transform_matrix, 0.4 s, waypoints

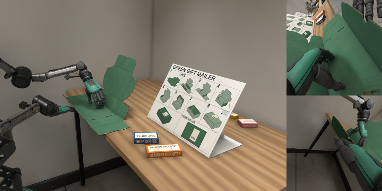R 346 -87 777, 14 21 -97, 59 77 25, 30, tips 55 104 74, 27 144 97, 5 153 102, -17 144 98, -38 119 90. L 565 41 797, 12 1 -99, -14 99 -1, 81, tips 15 1 125, 21 -95 126, 4 -95 125, -13 -95 122, -28 -96 107. Base. Camera 159 -1134 1265, 50 80 -32, 85 -53 1
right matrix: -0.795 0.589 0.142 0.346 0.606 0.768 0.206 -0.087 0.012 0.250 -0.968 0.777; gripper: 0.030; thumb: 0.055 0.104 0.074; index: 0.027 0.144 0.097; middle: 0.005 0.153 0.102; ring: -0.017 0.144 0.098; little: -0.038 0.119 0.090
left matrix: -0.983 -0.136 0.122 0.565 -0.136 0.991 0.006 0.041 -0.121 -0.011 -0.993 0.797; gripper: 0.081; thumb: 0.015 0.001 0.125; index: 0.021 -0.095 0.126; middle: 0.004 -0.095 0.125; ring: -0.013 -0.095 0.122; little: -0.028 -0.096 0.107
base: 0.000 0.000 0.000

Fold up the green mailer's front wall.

right matrix: -0.795 0.594 0.120 0.382 0.606 0.776 0.175 -0.088 0.011 0.212 -0.977 0.789; ring: -0.018 0.144 0.098; little: -0.041 0.124 0.082
left matrix: -0.985 -0.134 0.112 0.564 -0.135 0.991 0.001 0.043 -0.111 -0.014 -0.994 0.781; gripper: 0.062; thumb: 0.015 -0.021 0.125; index: 0.021 -0.083 0.127; middle: 0.004 -0.088 0.125
